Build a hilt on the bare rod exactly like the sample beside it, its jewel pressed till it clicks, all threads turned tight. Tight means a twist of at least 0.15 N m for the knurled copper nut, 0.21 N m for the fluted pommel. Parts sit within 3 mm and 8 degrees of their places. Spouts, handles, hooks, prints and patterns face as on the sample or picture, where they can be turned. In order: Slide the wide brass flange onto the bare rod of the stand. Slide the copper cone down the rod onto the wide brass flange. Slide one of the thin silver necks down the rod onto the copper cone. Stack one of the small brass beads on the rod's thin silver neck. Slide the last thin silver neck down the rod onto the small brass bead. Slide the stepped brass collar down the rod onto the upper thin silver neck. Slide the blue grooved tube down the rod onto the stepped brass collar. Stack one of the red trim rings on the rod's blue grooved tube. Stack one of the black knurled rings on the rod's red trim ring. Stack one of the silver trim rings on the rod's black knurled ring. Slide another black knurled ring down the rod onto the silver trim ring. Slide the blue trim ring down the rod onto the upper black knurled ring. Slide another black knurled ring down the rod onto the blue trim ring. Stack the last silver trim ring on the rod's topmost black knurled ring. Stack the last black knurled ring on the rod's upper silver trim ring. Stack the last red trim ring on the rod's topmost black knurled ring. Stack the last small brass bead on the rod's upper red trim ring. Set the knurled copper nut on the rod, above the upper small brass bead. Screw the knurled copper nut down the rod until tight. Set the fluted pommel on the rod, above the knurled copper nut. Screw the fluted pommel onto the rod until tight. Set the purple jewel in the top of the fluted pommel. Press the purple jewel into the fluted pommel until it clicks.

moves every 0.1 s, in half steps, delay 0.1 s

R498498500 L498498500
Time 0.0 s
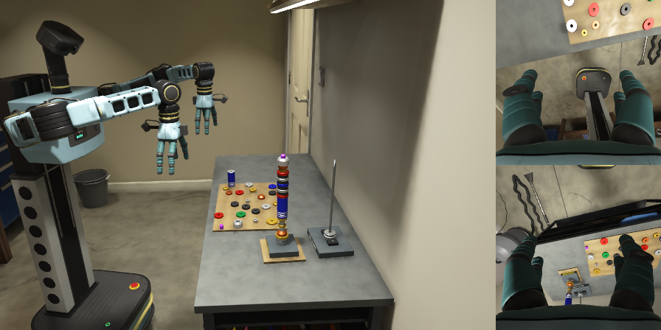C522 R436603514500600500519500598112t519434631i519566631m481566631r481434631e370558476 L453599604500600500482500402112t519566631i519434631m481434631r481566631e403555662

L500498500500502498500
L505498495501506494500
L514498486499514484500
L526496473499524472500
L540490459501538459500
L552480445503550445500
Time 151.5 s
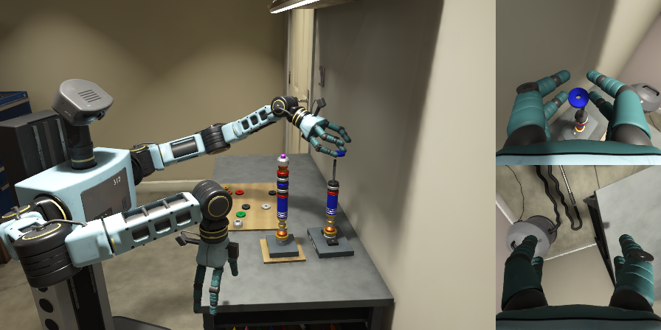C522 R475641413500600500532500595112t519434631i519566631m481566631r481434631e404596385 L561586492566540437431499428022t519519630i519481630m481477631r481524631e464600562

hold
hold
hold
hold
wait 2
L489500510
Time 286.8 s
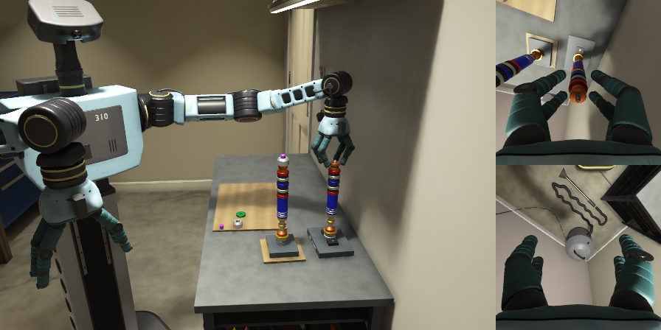C522 R425590373500600500575500566112t519434631i519566631m481566631r481434631e350545383 L556597498500600499594500533034t519525631i519475631m481475631r481525631e493565538

L482498489500390500500
L481498485500374500500
L485498482500364500500
L489498480500360502500
L493498479498362502500
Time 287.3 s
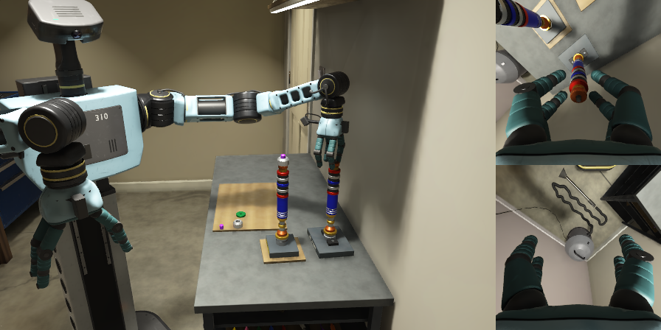C522 R425590373500600500575500566112t519434631i519566631m481566631r481434631e350545383 L553598495501600500545500589034t519525631i519475631m481475631r481525631e493566538

L497498480498368500500
L499498484500386500500
L500498488500410500500
L499498492500440500500
hold
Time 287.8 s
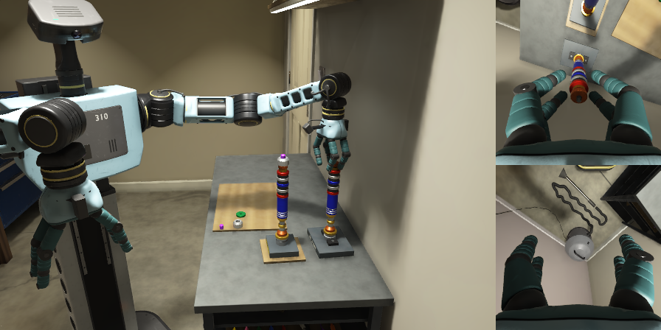C522 R425590373500600500575500567112t519434631i519566631m481566631r481434631e350545383 L553598491500600500459500591034t519525631i519475631m481475631r481525631e494567534

L498498498500486498500
hold
hold
hold
Lt500498500i500502500m500502500r500498500
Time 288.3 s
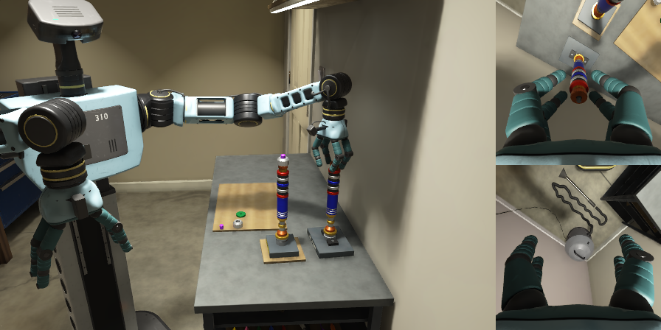C522 R425590373500600500575500566112t519434631i519566631m481566631r481434631e350545383 L553598491500600500446500584034t519525631i519475631m481475631r481525631e494567533

L494496501t500491498i500513497m500513497r500487497
Lt500496500i500504500m500504500r500496500
Lt500490497i500515495m500515495r500485495
Lt500501500i500498501m500499500r500500501
Lt500502501m500499501
Lm500498501
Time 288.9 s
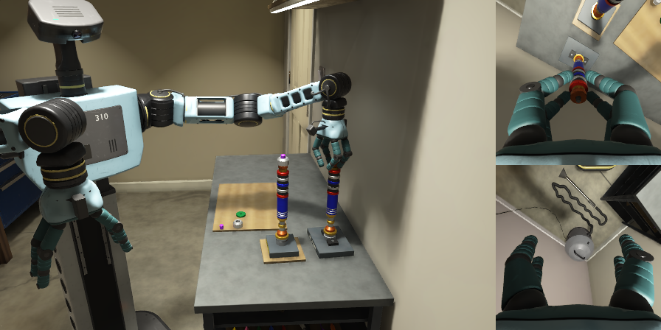C522 R425590373500600500575500566112t519434631i519566631m481566631r481434631e350545383 L553597491500600500446500584014t519516629i519486629m481481630r481520631e494567534

Li500496501
Lm500513498r500493499
Lm500517494r500483494
Lm500517494r500483494
Lm500517493r500483494
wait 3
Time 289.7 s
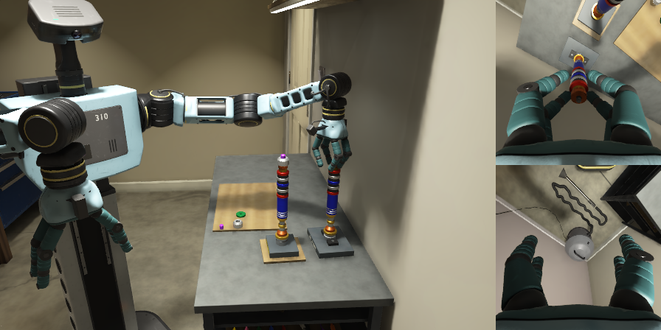C522 R425590373500600500575500566112t519434631i519566631m481566631r481434631e350545383 L553597490500600500446500584025t519520631i519479631m481482631r481520631e494567534

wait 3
L494500503500516500500
L495504505500532500500
L493506507500544500500
L493506509500548500500
L495506509500550500500
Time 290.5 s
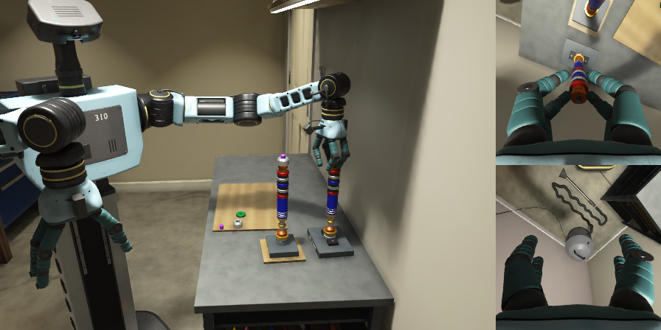C522 R425590373500600500575500566112t519434631i519566631m481566631r481434631e350545383 L552598491500600500461500592025t519520631i519479631m481482631r481520631e494567535

L495506509500546502500
L497506507500534502500
hold
hold
hold
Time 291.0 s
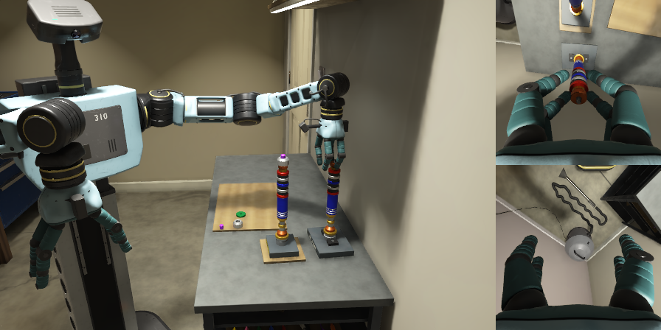C522 R425590373500600500575500566112t519434631i519566631m481566631r481434631e350545383 L552598492500600500486500599025t519520631i519479631m481482631r481520631e494567536

hold
L496506503500516500500
L497506507500532500500
L497506509500544500500
L497504509500548502500
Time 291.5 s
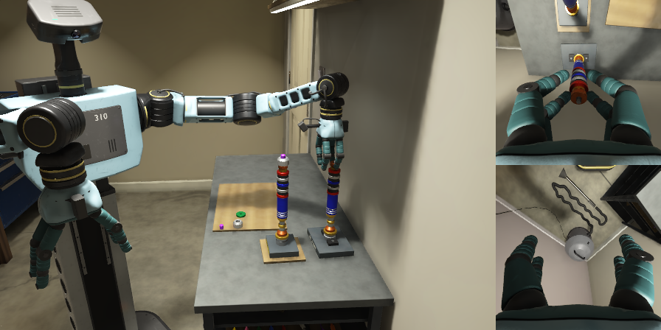C522 R425590373500600500575500566112t519434631i519566631m481566631r481434631e350545383 L552598493501600500497500600025t519520631i519479631m481482631r481520631e493567537

L499504508500548502500
L499504508500546502500
L499506506500534500500
hold
hold
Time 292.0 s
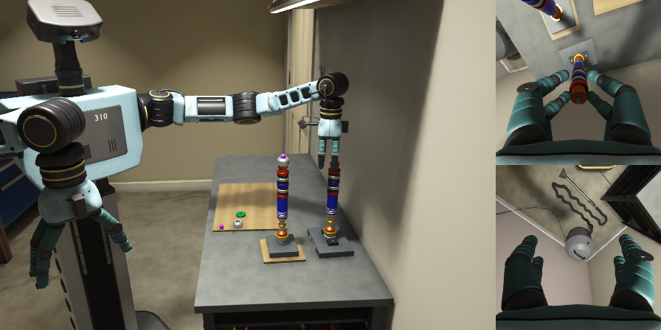C522 R425590373500600500575500566112t519434631i519566631m481566631r481434631e350545383 L552598494500600499527500596025t519520631i519479631m481482631r481520631e493566538

hold
hold
L498504502502516502500
L499504506502532502500
L501504508500544502500
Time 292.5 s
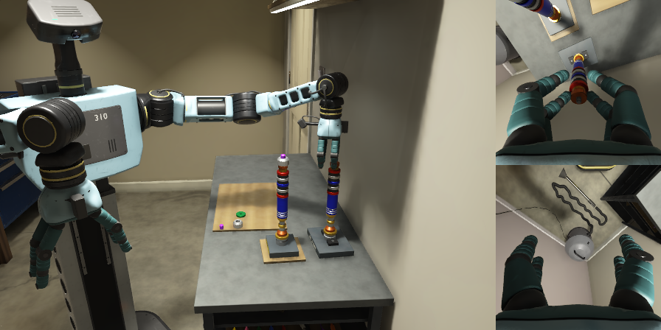C522 R425590373500600500575500566112t519434631i519566631m481566631r481434631e350545383 L552598495501600500532500595025t519520631i519479631m481482631r481520631e493566538

L501504508500548502500
L503504508500548500500
L503506506500546500500
L501506504500534500500
hold
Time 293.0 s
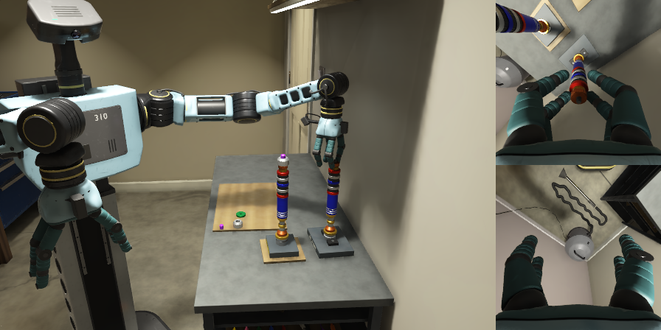C522 R425589373500600500575500567112t519434631i519566631m481566631r481434631e350545383 L553598496500600499561500579025t519520631i519479631m481482631r481520631e493566539

hold
L498504500
hold
hold
L500504502502516502500
L503504504502532502500
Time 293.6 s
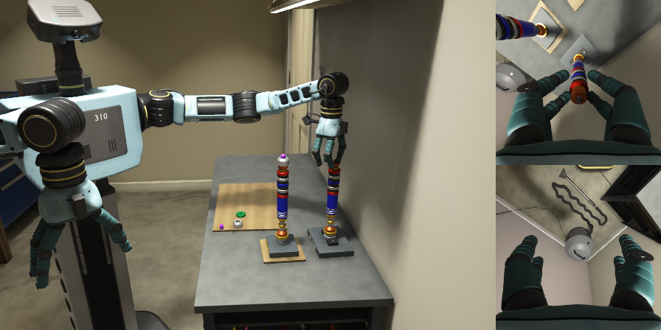C522 R425590373500600500575500566112t519434631i519566631m481566631r481434631e350545383 L553598496500600499566500575025t519520631i519479631m481482631r481520631e493566539

L505504505502544500500
L505506505500548500500
L505506505500548500500
L505504503500546500500
L504504501500534500500
